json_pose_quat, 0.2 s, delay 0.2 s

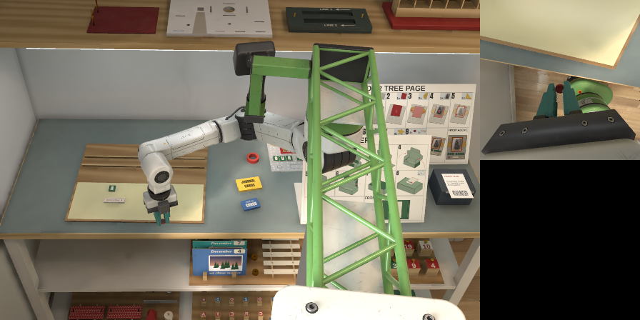R 389 464 877, 0 0 -100, 48 -88 0, 17. Base. Camera -709 159 2225, 72 4 -69, 9 -100 3
{"arm": {"position": [0.389, 0.464, 0.877], "rotation": [0.001, -0.969, -0.248, 0.000], "gripper": 0.017}, "base": [0.000, 0.000, 0.000]}

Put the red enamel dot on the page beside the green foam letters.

{"arm": {"position": [0.291, 0.392, 0.874], "rotation": [0.001, -0.968, -0.252, 0.000], "gripper": 0.011}}
